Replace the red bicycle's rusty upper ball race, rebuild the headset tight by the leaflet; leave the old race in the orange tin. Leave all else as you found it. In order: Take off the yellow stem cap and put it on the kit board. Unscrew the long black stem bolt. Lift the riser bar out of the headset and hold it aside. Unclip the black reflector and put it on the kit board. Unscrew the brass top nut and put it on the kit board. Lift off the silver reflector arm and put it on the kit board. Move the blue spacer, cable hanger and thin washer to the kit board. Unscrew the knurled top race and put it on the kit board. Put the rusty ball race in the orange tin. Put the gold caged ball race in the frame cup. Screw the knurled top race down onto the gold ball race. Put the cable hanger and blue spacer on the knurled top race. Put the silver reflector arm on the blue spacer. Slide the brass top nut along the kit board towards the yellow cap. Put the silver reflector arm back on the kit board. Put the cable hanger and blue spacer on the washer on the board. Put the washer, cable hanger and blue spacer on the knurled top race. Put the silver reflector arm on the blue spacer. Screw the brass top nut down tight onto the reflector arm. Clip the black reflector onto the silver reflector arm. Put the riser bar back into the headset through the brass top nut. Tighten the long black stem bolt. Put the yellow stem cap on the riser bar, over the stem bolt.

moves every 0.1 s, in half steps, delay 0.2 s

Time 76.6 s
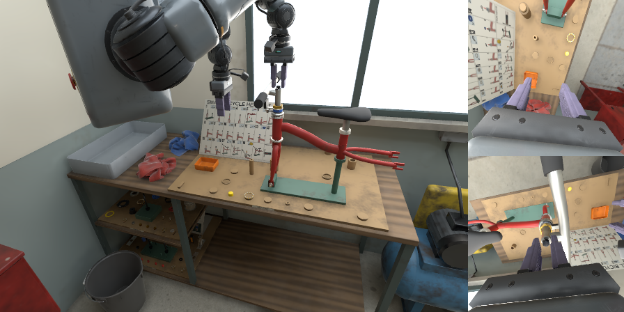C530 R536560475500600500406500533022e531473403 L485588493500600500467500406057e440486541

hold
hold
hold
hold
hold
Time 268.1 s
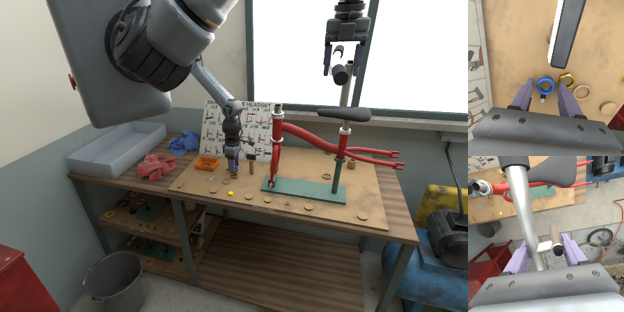C530 R568540424500600500594500467061e534458358 L491665507500600500467500405049e448541534

hold
L500504500502500500497
L500504500502500500460
L500504500502500500460
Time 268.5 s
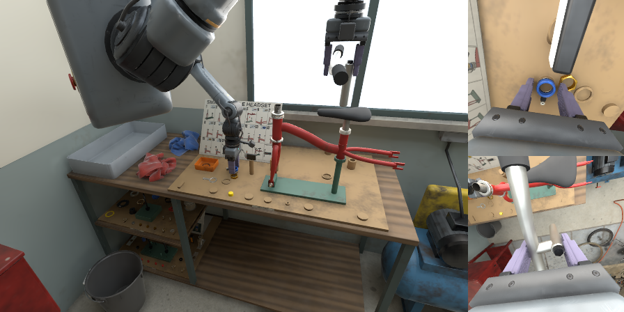C530 R568540424500600500594500467061e534458358 L491666507500600499467499406049e448542533

L500504500500500498460
hold
L500504504502500500462
hold
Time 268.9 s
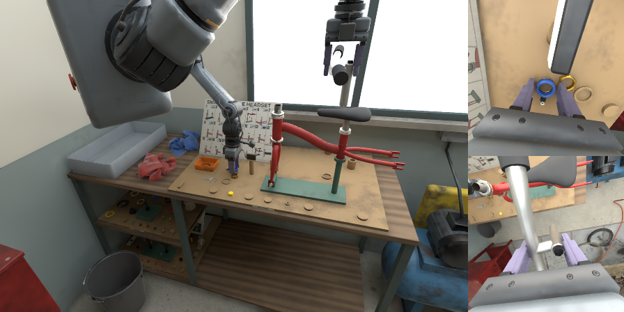C530 R568540424500600500594500467061e534458358 L491666507500600499467499406036e448541534

hold
hold
hold
hold
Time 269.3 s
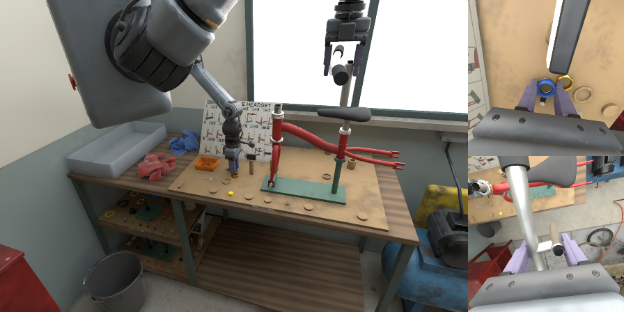C530 R568540424500600500594500467061e533458358 L491666507500600499467499406035e448541534

L500480502
L502454502
L506424496
L508404492
L513396489
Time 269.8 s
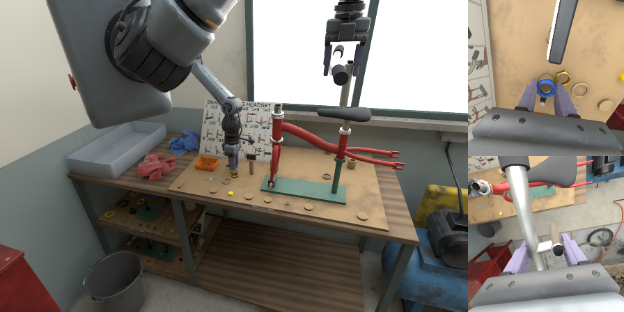C530 R568540424500600500594500467061e533458358 L491657506500600500467500406035e447536537

L515396487
L515394487e504436510
L515394487
L515394487
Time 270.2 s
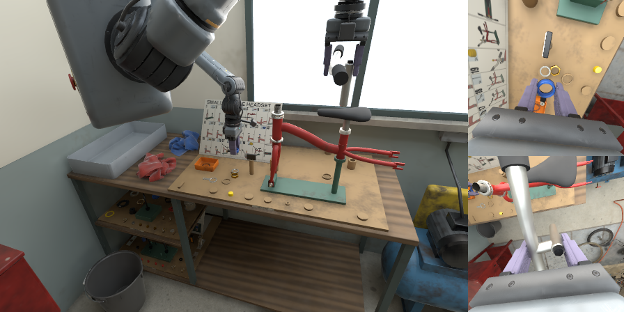C530 R568540424500600500594500467061e533458358 L494634504501600500467500406035e446522541

L515396485
L515396485
L515394487e502434496
L517394487e506418490
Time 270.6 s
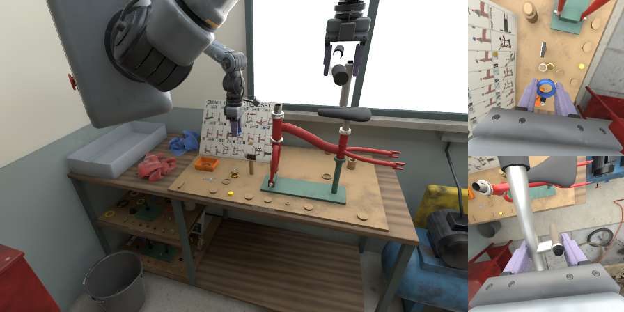C530 R568540424500600500594500467061e534458358 L497611501500600500467500406035e445510542

L517394487e507406482
L517396485e503408478
L517400483e499416476
L531404475e512422464
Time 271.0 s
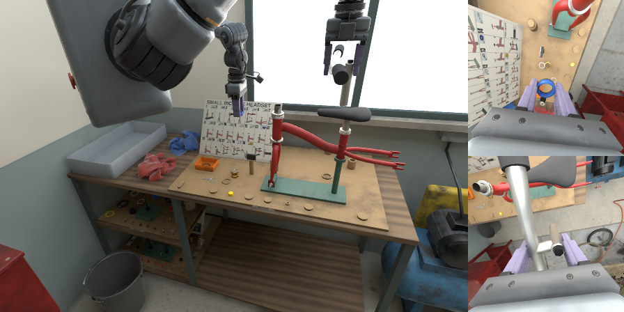C530 R568540424500600500594500467061e534458358 L500587498500600500467500406035e446491539

L549414470e526436455
L568438459e546458446
L582462450500498500500e561462431
L590484446e572476421
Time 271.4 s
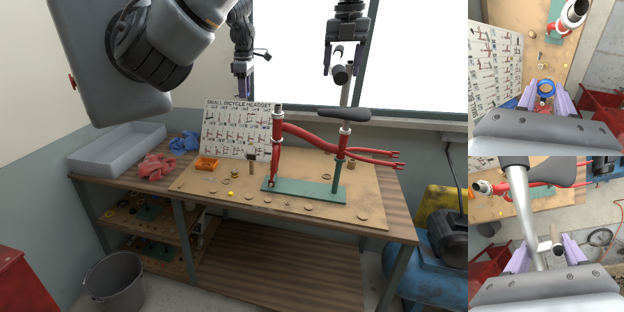C530 R568540424500600500594500467061e534458358 L510569491500600500467500406035e451477529

L594498448e571498423
L588510452
L578520455
L547532472
